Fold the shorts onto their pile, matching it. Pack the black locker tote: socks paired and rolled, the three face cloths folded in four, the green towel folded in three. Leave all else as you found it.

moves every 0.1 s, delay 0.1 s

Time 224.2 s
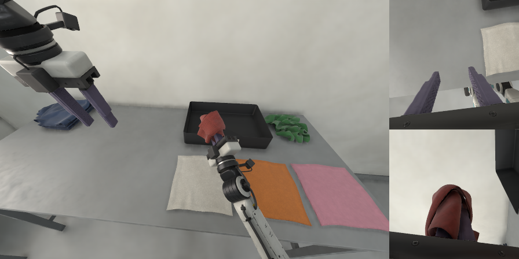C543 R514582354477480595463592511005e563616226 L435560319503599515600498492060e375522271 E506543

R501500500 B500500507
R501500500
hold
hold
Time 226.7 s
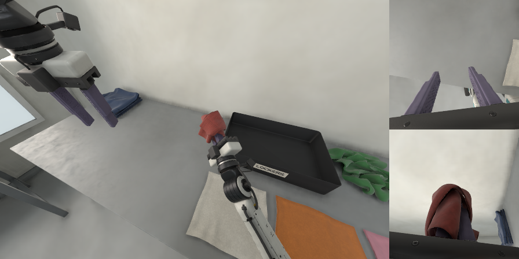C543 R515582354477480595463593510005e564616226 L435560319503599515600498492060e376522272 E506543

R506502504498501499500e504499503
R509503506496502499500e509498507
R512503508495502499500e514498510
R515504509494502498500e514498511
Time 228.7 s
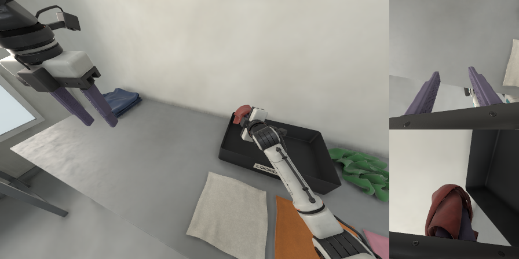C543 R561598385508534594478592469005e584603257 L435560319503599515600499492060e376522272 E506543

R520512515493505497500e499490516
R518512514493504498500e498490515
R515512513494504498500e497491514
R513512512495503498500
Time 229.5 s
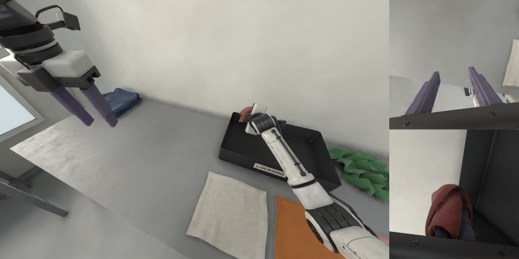C543 R574608396520548586480588456005e582595269 L435560319503599515600499492060e376522272 E506543

hold
hold
hold
hold
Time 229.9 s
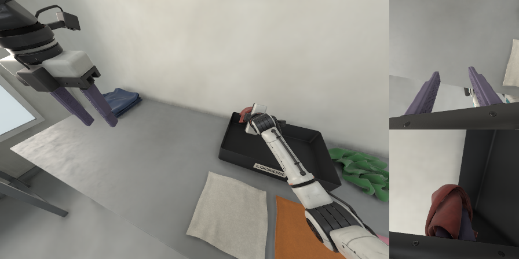C543 R574608396520548585479587456005e582595269 L435560319503599515600499492060e376522272 E506543

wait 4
R500503500
R500506501499500500500
R500510503498500500500
R500513505498500499500
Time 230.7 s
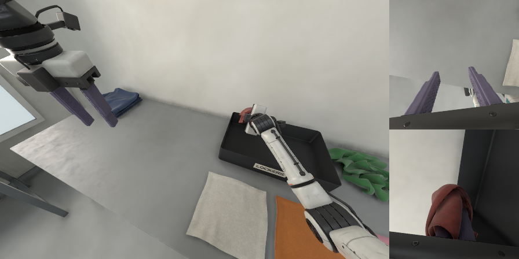C543 R574610396520549585479587455005e581594269 L435560319503599515600499492060e376522272 E506543

R500517505497499499500
R500519506497499500500
R500521506497500500500
R500521506496500499500
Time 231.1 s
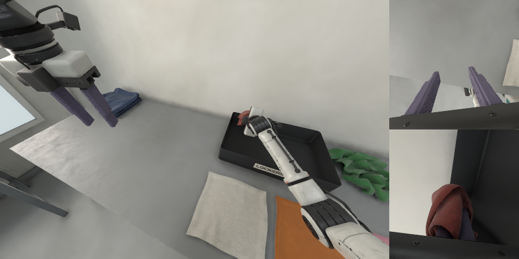C543 R574618399520552583480585451005e578594271 L435560319503599515600499492060e376522272 E506543

R499520506
R499519506497500500500e496494507
R498517505497500500500
R498513504
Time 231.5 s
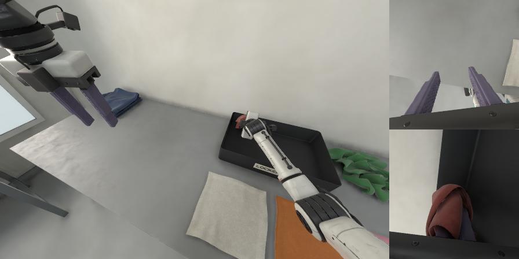C543 R574626401520555581481583448005e576592273 L435560319503599515600499492060e376522272 E506543

R497512503498500500500
R496510504
R494509505
R493509504499500500500
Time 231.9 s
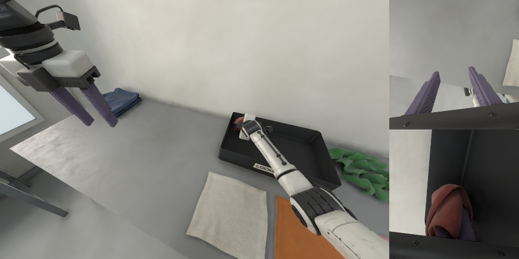C543 R572632404520557580481582446005e572590277 L435559319503599515600499492060e376522272 E506543

R493507503
R494506503
R495505503499499501500
R496503502499500501514
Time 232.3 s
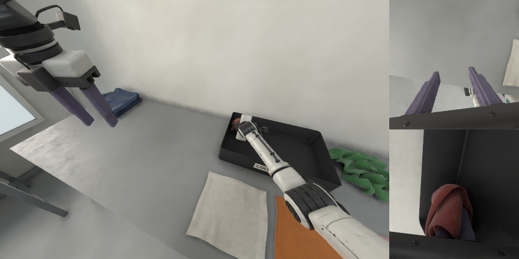C543 R569635405520558579481582445005e569588279 L435559319503599515600499492060e376522272 E506543

R499500501500500500511
R500498500
hold
R500499500
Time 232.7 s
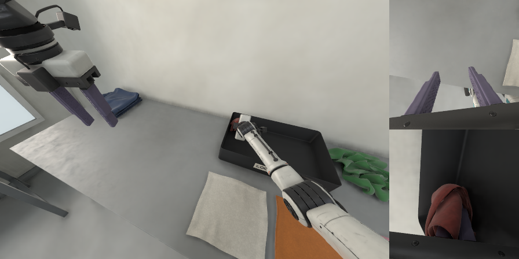C543 R568635406520558579481582445005e569588279 L435560319503599515600499492060e376522272 E506543

hold
hold
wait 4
R499500499
R499499497
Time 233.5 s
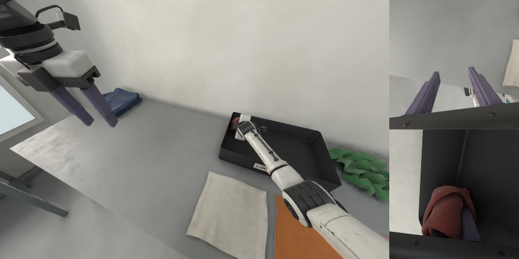C543 R568635406520558579481581445015e569588279 L435560319503599515600499492060e376522272 E506543

R499498495
R499497493500500500497
R498496492
R498496491
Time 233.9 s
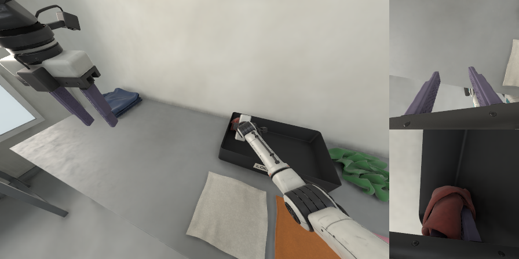C543 R568634403520558579481581445015e571591276 L435560319503599514600498492060e376522272 E506543

R498496491
R498496490
R497495490
R498495491e506504494
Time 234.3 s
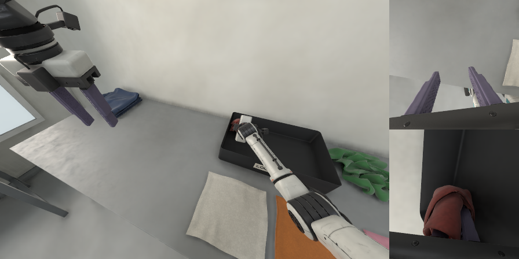C543 R567632399520558579481581445012e572594272 L435560319503599514600498492060e376522272 E506543

R498496492
R498498493
R498498495
R500498497
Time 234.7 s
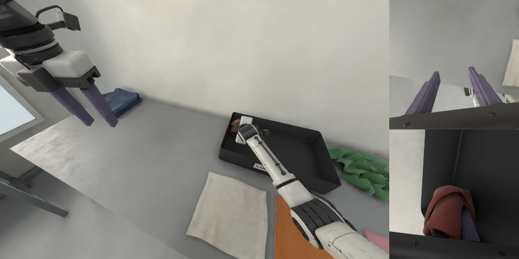C543 R566630395520558579481581445012e574596270 L435560319503599515600499492060e376522272 E506543

R500499499
hold
hold
hold
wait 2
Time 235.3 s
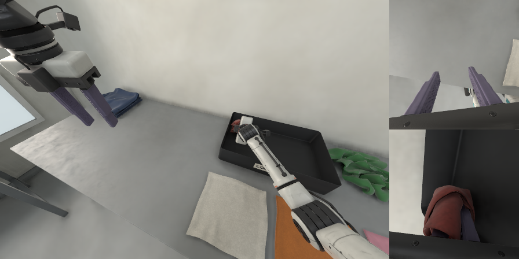C543 R566630395520558579481581445012e574596270 L435560319503599515600499492060e376522272 E506543

hold
R500500500499500500500
R500501501497500501500
R501502503496500501500
R501503504495500501500
R501504505493500502500
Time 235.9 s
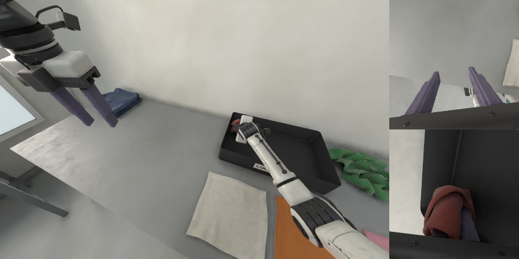C543 R566631396519562576480579441012e573594273 L435560319503599515600499492060e376522272 E506543

R502503505492500502500
R502503505491500502500
R502504506491500502500
R502504506492500502500
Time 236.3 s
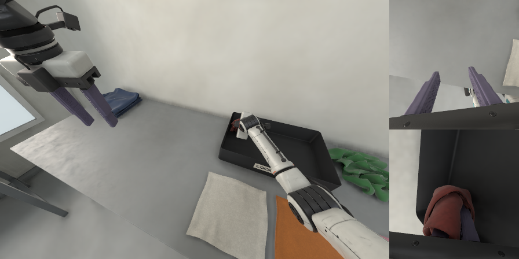C543 R567632398517570569478571433012e572589278 L435560319503599515600499492060e376522272 E506543

R502503505492500502500
R501502505493500502500
R501502504494500502500
R501502502495500502500
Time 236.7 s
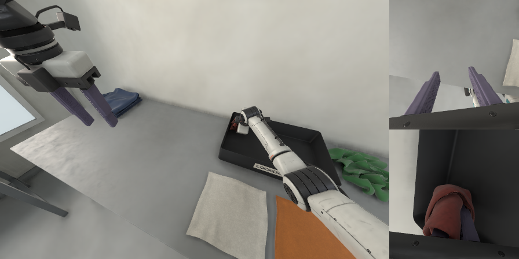C543 R567634400515579559476561425012e567577287 L435560319503599515600499492060e376522272 E506543

R501501501497500501507
R500499499
R499496498
R500496497
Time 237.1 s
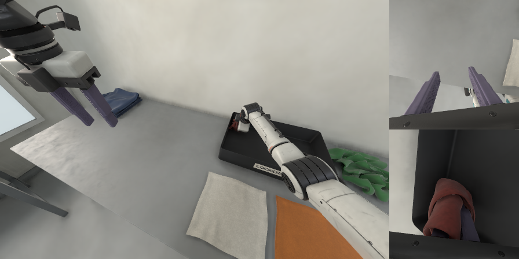C543 R567634401514581556475558422016e567575288 L435560319503599515600499492060e376522272 E506543

R499496497500500500491
R499496497500500500491
R500496497500500500491
R500496497
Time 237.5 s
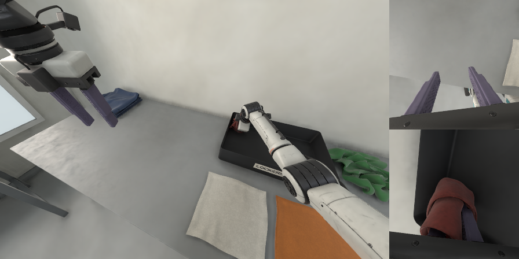C543 R567632400514581557475558422019e568577287 L435560319503599514600499492060e376522272 E506543

R499496498500500500515
R499496498500500500509
R499496497
R499496497
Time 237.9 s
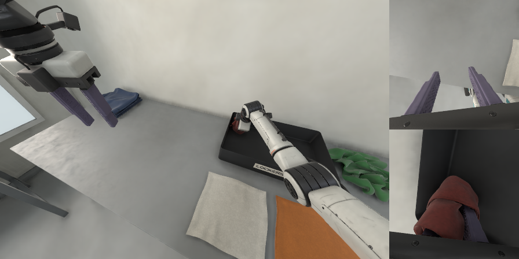C543 R567630398514581556475558422034e569578286 L435560319503599514600498492060e376522272 E506543

R500496497500500500490
R500496497500500500490
R499496497
R499496497500501500504
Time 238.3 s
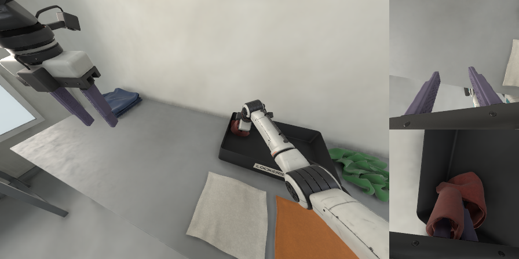C543 R566628397514581557475558422009e570580285 L435560319503599514600499492060e376522272 E506543

R500496497
hold
hold
hold
